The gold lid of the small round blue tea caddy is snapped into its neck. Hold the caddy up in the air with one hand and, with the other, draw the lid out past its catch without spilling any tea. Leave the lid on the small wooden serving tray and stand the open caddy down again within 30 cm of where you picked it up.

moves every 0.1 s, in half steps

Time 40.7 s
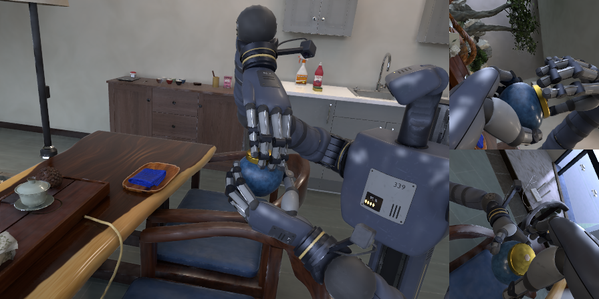C520 R521548385495600503526504403093t515493625i521601625m504600625r487601622l472601604e522550465 L520557384484449584598500519071t515494625i521408626m503408625r487412622l473412609e615631361

R494504496503500497500t500511500i500488500m500488500r500489499l500493503
R497502497i500489500l500492504
R499500498t500510500i500491500m500495500r500490500l500490504
Rt500503500m499496500
Rt500499500i500501500m499500500l500497501
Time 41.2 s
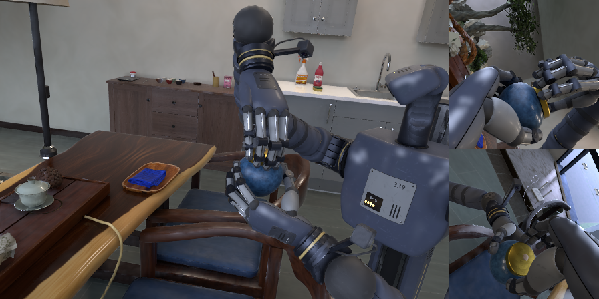C520 R520548384496600504526505404067t515505625i521587626m504589625r487587622l472589609e523550463 L520557384484449584598500519071t515494625i521408626m503408625r487412622l473412609e615631361

Rt500508500i500496500m500496500
Rt500501500i500499500m500498500
Rt500507500i500496500m500497500r500496500l500498500
Rt500498500i501500500m500499500r500498500l500495500
Rt500502500i500496500m500495500r500495500l500496500
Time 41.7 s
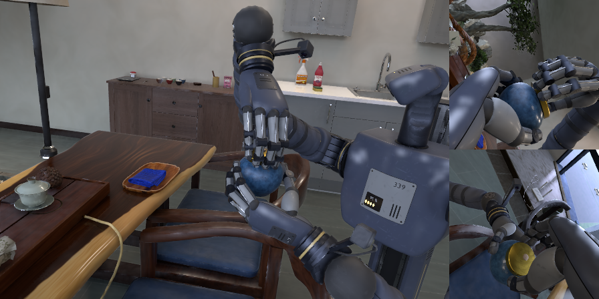C520 R520548384496600504526505403061t515509625i521585626m504586626r487584622l473585610e523550463 L520557384484449584598500519071t515494625i521408626m503408625r487412622l473412609e615631361

Rt500502500i500496500m500495500r500495500l500496500
Ri500496500m500495500l500496500 Lt501461493i499522499m502515499
Rt500503500i500496500m500495500r500495500
Rt500503500i500495500m500495500r500495500l500496500
Rt500503500i500500499m500499500r500495500l500496500
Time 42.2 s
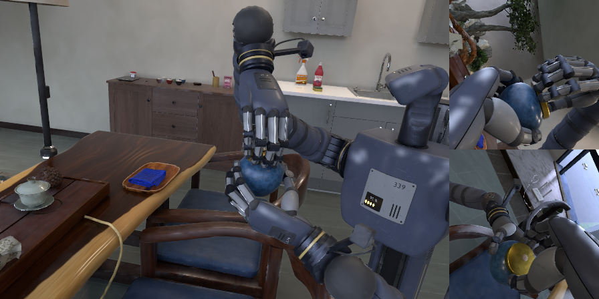C520 R520548384496600504526505404052t515512625i521579626m504579626r487577622l472579609e523550463 L520557385484449585598500519071t514494625i521409626m504408625r487412622l473412609e615631361

Rt500499500i500501500r500494500l500496500
Rt501513498i500492499m500496499r500498500
Rt502527494i500483498m500491498
Rt503538489i499478496m500487497
Rt502535490
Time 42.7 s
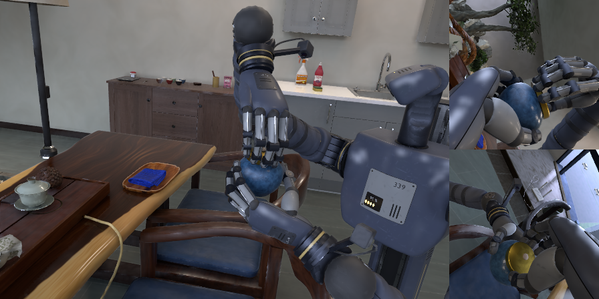C520 R520548384496600504526505404048t516517624i522579625m503580626r487574622l472576609e523550463 L520557384484449584598500519071t514494625i521409626m504408625r487412622l473412609e615631361

R501496502t502536489i499476495m501484496r500497500l500496500
R500494500i499475495
R502490499
R502486499
R503486501
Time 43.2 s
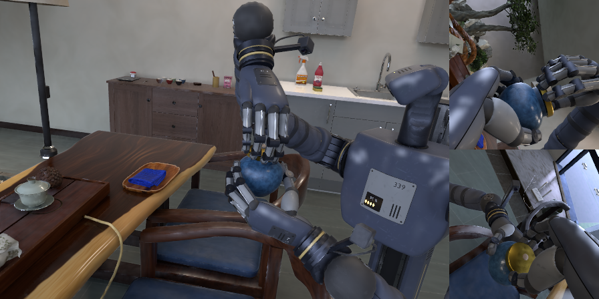C520 R520546384496600504526505403047t516516624i522578626m504579626r487571622l472572609e524548463 L520557385484449584598500519071t514494625i521409625m504408625r487412622l473412609e615631361

R503488501 Lt503461493
R502488499
R502488499
R501490502
R501496502
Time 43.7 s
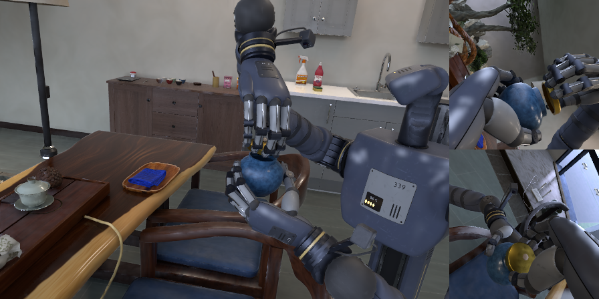C520 R520544384496600504526505403047t516516624i522578626m504579626r487571622l472572609e526546462 L520557384484449584598500519071t514494625i521409625m504408625r487412622l473412609e615631361

hold
Lt504461493i497521500
hold
R498494507500502500500
R491482521500508500500
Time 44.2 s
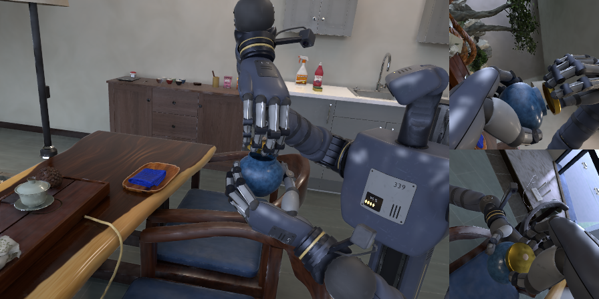C520 R520543385496600505524505403047t516516624i522578626m504579626r487571622l472572609e526546462 L520557384484449584598500519071t516494625i520408626m504408625r487412622l473412609e615631361

R478478538498516501500e486488535
R461484560498524501500e471496558
R443498575500530500500
R432512580500532500500
R430522579500532500500
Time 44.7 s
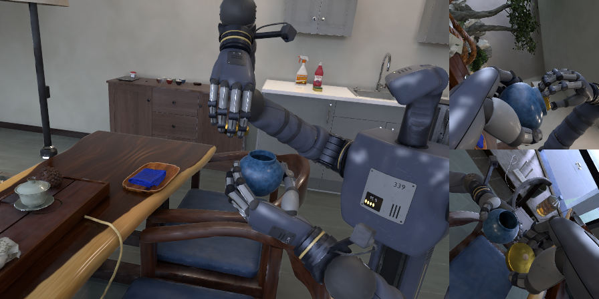C520 R506542403497600504499504400047t516516624i522578626m504579626r487571622l472572609e518547477 L520557385484449584598500519071t516494625i520408626m504408625r487412622l473412609e615631361

R430524579500534500500
R430524579498534501500e473524579
R430524579498534501500
R430524579500534500500
R430524579500534500500
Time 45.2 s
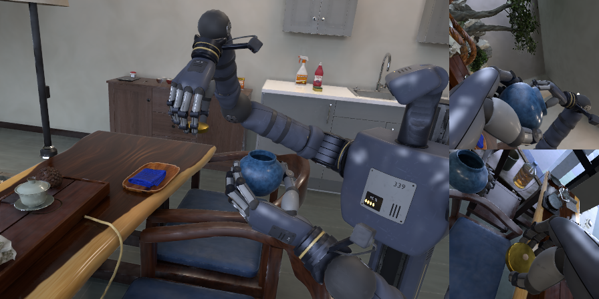C520 R486549424498600504467503406047t516516624i522578626m504579626r487571622l472572609e511554497 L520557385484449584598500519071t516494625i520408626m504408625r487412622l473412609e615631361

R430526579501534502500
R430526581501534502500
R433526582500534500500e500518560 Lt501461493i499522499r502506500
R435526581498534501500
R438528584499534503500
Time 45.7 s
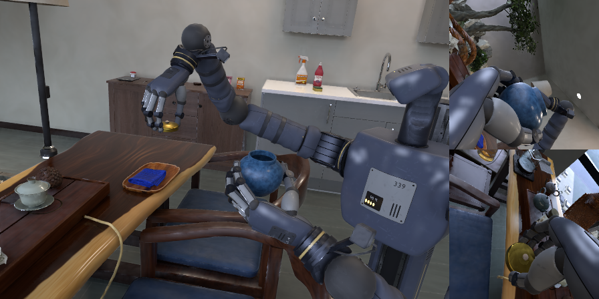C520 R467557447499600504438502421047t516516624i522578626m504579626r487571622l472572609e510561514 L520557385484449584598500519071t515494625i521409625m504408625r487412622l473412609e615630361

R441532585501532502500
R444534588500534500500
R448536589498534501500
R454538591500532500500
R456538592500532500500e516520554
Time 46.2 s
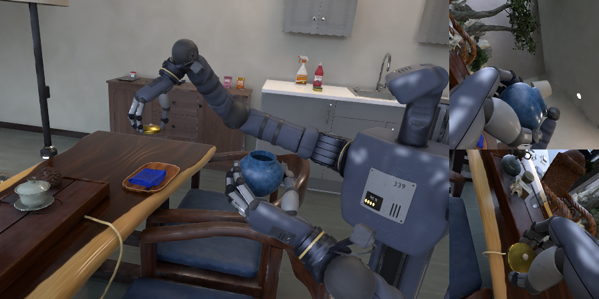C520 R452567471500600503417502444047t516516624i522578626m504579626r487571622l472572609e512568528 L520557385484449584598500519071t515494625i521409625m504408625r487412622l473412609e615630361

R461540592501530502500
R465542593499528503500
R470544593498526501500
R475546596500524500500
R479548596500524500500
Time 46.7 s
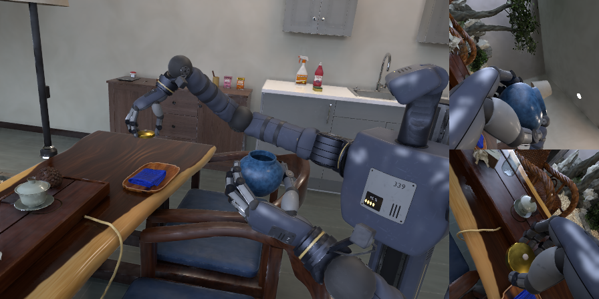C520 R443580497500600503405501467047t516516624i522578626m504579626r487571622l472572609e518575543 L520557385484449584598500519071t515494625i521409625m504408625r487412622l473412609e615630361

R484548596500524500500
R488550597501524502500t501537488i498476494r501499499
R492552595501522502500
R496552594500524500500t501537489r501494498
R498552595498524501500
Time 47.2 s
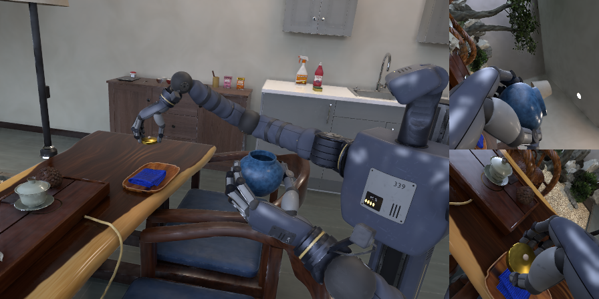C520 R441594524500600502401501490047t514516624i521578625m504579626r488570621l472572609e528581556 L520557385484449584598500519071t515494625i521409625m504408625r487412622l473412609e615630361

R501552596498524501500t503537489r500496499
R503552595500524500500
R502554594500524500500
R502554594501524502500e535508529
R503554595501524502500e532508526
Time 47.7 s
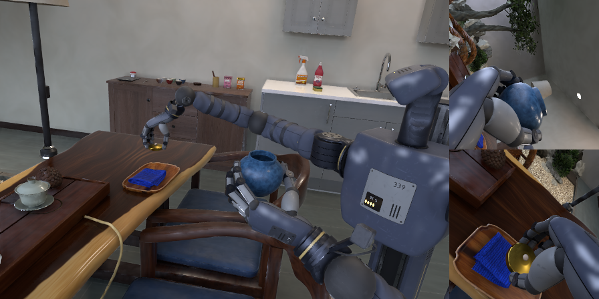C520 R441609550500600502401500513047t514516624i521578625m504579625r487570621l472572609e539583566 L520557385484449584598500519071t515494625i521409625m504408625r487412622l473412609e615631361

R503552595500524500500e528506521
R502556594498524501500e522504517
R500564588498524501500e518502512
R499572575500522500500e510502509
R498576555501522502500e503500503
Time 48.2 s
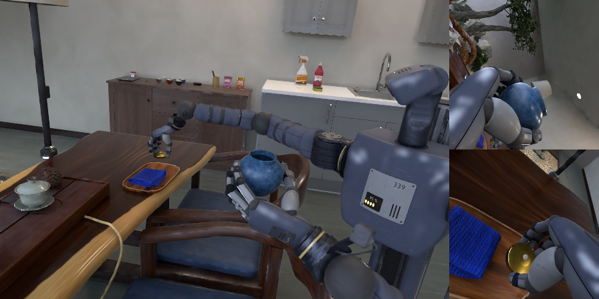C520 R441627573500600500406500534047t514516624i521578625m504579625r487570621l472572609e544584570 L520557385484449584598500519071t515494625i521409625m504408625r487412622l473412609e615631361

R497572536501520502500t504538489i499477495e498500501
R496556519500514500500e495500498
R497534508500508500500e495502498
R499514503
hold
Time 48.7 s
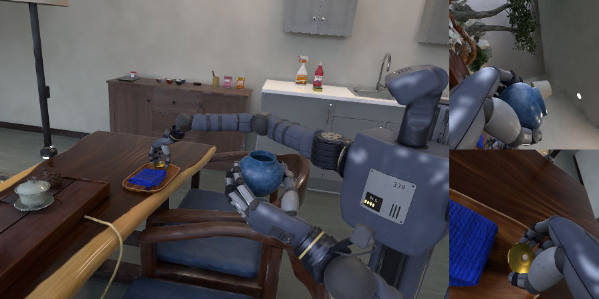C520 R440638577500600500410500543047t515516625i521578625m504579625r488570621l472572609e543584569 L520557385484449584598500519071t515494625i521409625m504408625r487412622l473412609e615631361

Lt503461493
hold
hold
hold
R502500499
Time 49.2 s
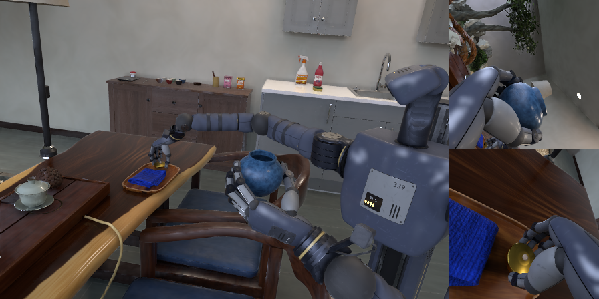C520 R440638577500600500409500543047t515516625i521578625m504579625r488570621l472572609e543584569 L520557385484449584598500519071t515495624i521409625m504408625r487412622l473412609e615631361

R504504499
R504508499
R504508499
R504508499
R506510498
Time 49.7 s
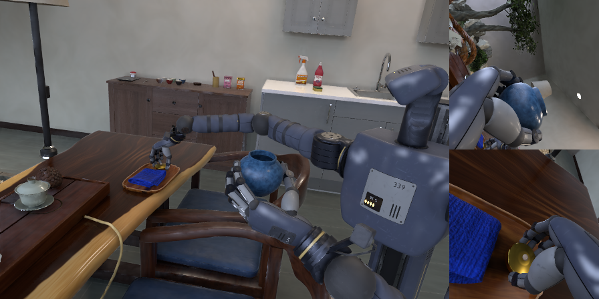C520 R441640576500600500409500543047t515516625i521578625m504579625r488570621l472572609e543584570 L520557385484449584598500519071t515495624i521409625m504408625r487412622l473412609e615631361

R506510498
R504510499
R502510499
R500510500
R500508500
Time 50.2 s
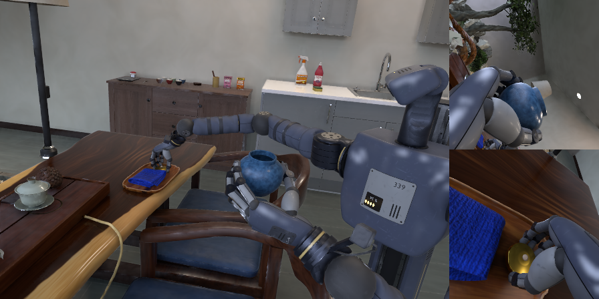C520 R441643576500600500409500542047t515516625i521578625m504578625r488570621l472572609e544584570 L520557384484449584598500519071t515495624i521409625m504408625r487412622l473412609e615631361

R500500500
hold
hold
hold
hold
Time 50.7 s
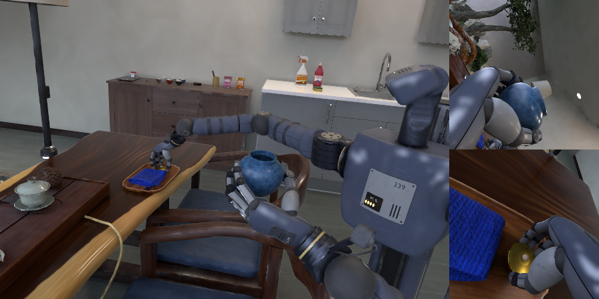C520 R441643576500600500409500543047t516516625i521578625m504578625r488570621l472572609e543584570 L520557385484449584598500519071t515495624i521409625m504408625r487412622l473412609e615631361

Rt502538488r500498500
hold
Rt501526494i499485497m501490498r500499500
R503498501t500506500i500496500m500498500
Rt500499500i500501500m500501500r500501500l500501500
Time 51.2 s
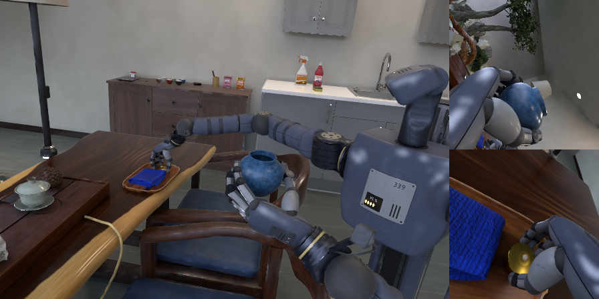C520 R441643576500600500409500542049t515514625i521578625m504579626r487570621l472572609e544584570 L520557385484449584598500519071t515495624i521409625m504408625r487412622l473412609e615631361

R500496500t500498500i500503500m500502500r500503500l500503500
R500494500t500498500i500504500m500504500r500504500l500504500
R502486499501498502500t500495500i500505500m500505500r500508500l500508500
R503474497501494504500t500487499i500513500m500513500r500518500l500517499
R504458494504488505500t500482499i500519500m500520500r500522501l500522496
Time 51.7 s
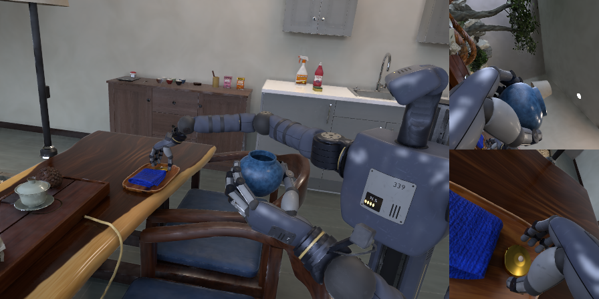C520 R441639575498600501408498540069t515505624i521589626m503589626r487583622l472587610e545584571 L520557385484449584598500519071t515495624i521409625m504408625r487412622l473412609e615631361

R505442485505484507500t500479498i500518499m500521499r500527500l500521493
R509426469505478509500m501514499r500519500l501511495
R512420448507474512500t500493499i500506499l500507496
R516426430510472513500
R517436416509472512500
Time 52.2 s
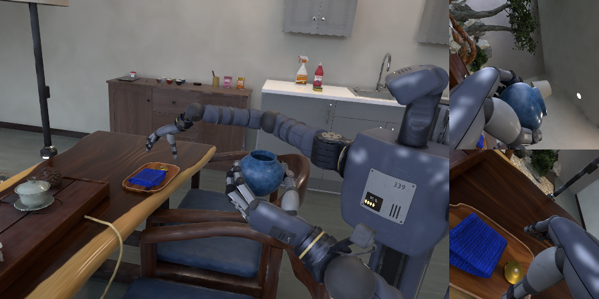C520 R444619562487599507403486517096t515488623i521605625m504606625r487607622l473602604e551583574 L520557385484449584598500519071t515495624i521409625m504408625r487412622l473412609e615631361

R517440412507472512500 L500500500
R517442412507472512500e506506504
R518442414509472512500e497508499
R515442413509472512500
R517444412507472512500
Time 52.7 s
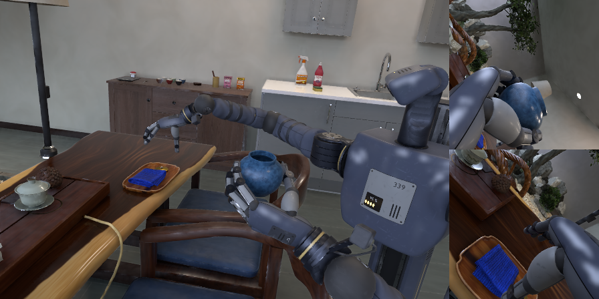C520 R448603538473596510404474490096t515488623i521604625m504607625r487607622l473602604e552584575 L520557385484449584598500519071t515495624i521409625m504408625r487412622l473412609e615631361

R517442412507472512500
R517442412507472512500
R520444413509472512500
R522444412509472512500 Lt504460493i498521500m501514499r502505499
R524446411507472512500
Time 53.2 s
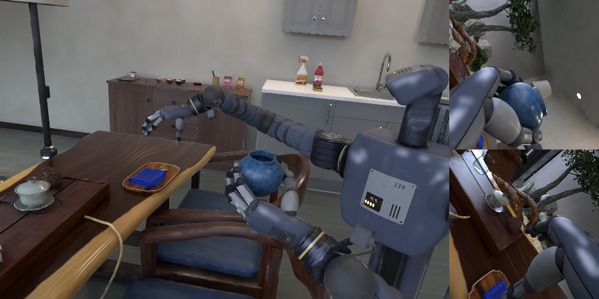C520 R453587514460591508414465463096t515488623i521604625m504607625r487607622l473602604e546583572 L520557385484449584598500519071t516494625i521409626m504408625r488412622l473412609e615631361

R526446413507472512500
R529448414509472512500
R531450413509472512500
R533450412507472512500
R535452413507472512500
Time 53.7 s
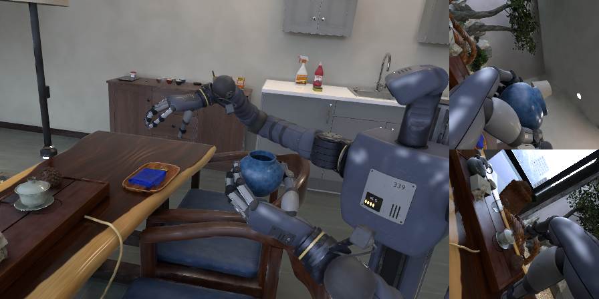C520 R460573489448585503432460439096t515488623i521604625m504607625r487607622l473602604e536582565 L520557384484449584598500519071t516494625i521409626m504408625r488412621l473412609e615631361

R539454412507474512500
R541456413507476512500
R544458414506478510500e458484452
R547460415506478510500e459478449 Lt502461493i498522499r502506500
R550462414506478510500e461478449
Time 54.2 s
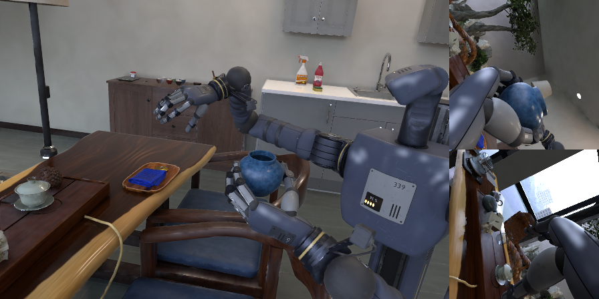C520 R472561465439579496452458423096t515488623i521604625m504607625r487607622l473602604e525579553 L520557385484449584598500519071t516494625i521409626m504408625r488412621l473412609e615631361

R553464415507478508500
R553464415505478509500
R556468416506478510500
R559470419506480510500
R561470419505480509500
